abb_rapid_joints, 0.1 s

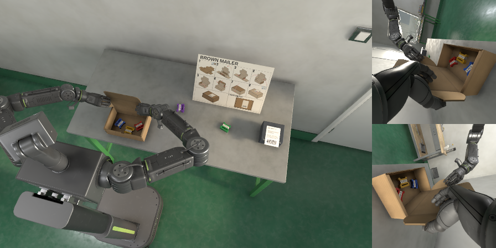R joints 74 57 -97 110 101 -27 -75, 485 -117 965, 48 18 -86, -22 97 8, 49, tips 11 6 104, 18 68 105, 4 68 105, -10 69 103, -22 70 91. L joints 69 59 -91 111 99 -30 -74, 483 124 965, 48 -17 -86, 21 98 -8, 49, tips 11 -6 104, 18 -68 105, 4 -68 105, -10 -69 102, -22 -71 92. Torso joints 800. Base. Camera -86 -519 2237, 39 12 -91, 24 -97 -3
T_ROB_R: MoveAbsJ [74.0,57.5,-97.0,110.2,100.8,-27.3,-74.7], vmax, fine, tool0;
T_ROB_R: g_MoveTo 49.3;
T_ROB_R: Set_thumb [10.7,6.4,104.4];
T_ROB_R: Set_index [17.9,68.3,105.4];
T_ROB_R: Set_middle [3.6,68.4,105.0];
T_ROB_R: Set_ring [-10.2,68.5,102.5];
T_ROB_R: Set_little [-21.6,70.1,91.5];
T_ROB_L: MoveAbsJ [69.1,59.1,-91.2,111.0,98.5,-29.5,-74.1], vmax, fine, tool0;
T_ROB_L: g_MoveTo 49.4;
T_ROB_L: Set_thumb [11.2,-6.0,104.4];
T_ROB_L: Set_index [17.8,-68.2,105.3];
T_ROB_L: Set_middle [3.6,-67.8,104.9];
T_ROB_L: Set_ring [-10.3,-69.0,102.3];
T_ROB_L: Set_little [-22.1,-70.9,91.9];
Set_torso [800.2];
Set_base [0.0,0.0,0.0];

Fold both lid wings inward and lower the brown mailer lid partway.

T_ROB_R: MoveAbsJ [75.3,57.5,-99.1,111.8,96.8,-24.8,-68.6], vmax, fine, tool0;
T_ROB_R: g_MoveTo 41.5;
T_ROB_R: Set_thumb [13.7,15.4,104.4];
T_ROB_R: Set_index [17.9,65.3,105.4];
T_ROB_R: Set_middle [3.6,67.8,105.0];
T_ROB_R: Set_ring [-10.2,64.5,102.5];
T_ROB_R: Set_little [-23.6,66.1,91.5];
T_ROB_L: MoveAbsJ [69.6,59.2,-92.3,112.3,94.9,-27.8,-69.0], vmax, fine, tool0;
T_ROB_L: g_MoveTo 41.5;
T_ROB_L: Set_thumb [13.2,-15.0,104.4];
T_ROB_L: Set_index [17.8,-64.2,105.3];
T_ROB_L: Set_middle [3.6,-66.8,104.9];
T_ROB_L: Set_ring [-10.3,-64.0,102.3];
T_ROB_L: Set_little [-23.1,-66.9,91.9];
Set_base [0.1,0.0,0.0];
